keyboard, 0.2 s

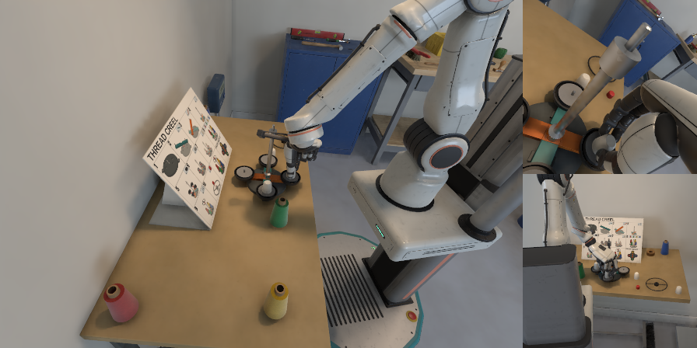R 153 587 692, 2 100 0, 27 -1 96, 19, tips 21 46 176, 33 87 177, 8 87 177, -14 61 79, -31 59 72. Base. Camera 666, 5 66 75, 100 -8 0

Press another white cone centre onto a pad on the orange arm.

> d1 f7 x15 thumb 1 0 0
